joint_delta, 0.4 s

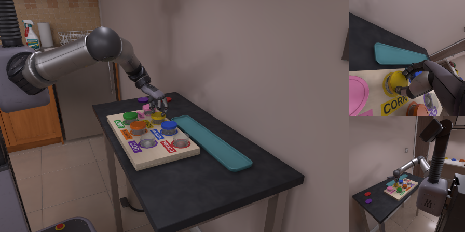R joints 125 48 44 117 70 84 -54, 476 -227 930, 1 0 -100, 50 -87 1, 31, tips 13 17 104, 20 61 105, 6 61 105, -8 33 55. Torso joints 755. Base. Camera -11 -1090 1336, 50 77 -40, 83 -55 -2

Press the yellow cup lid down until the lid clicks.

R476429548441522468430537t500482500i500517500m500518500r500501501 B500500500
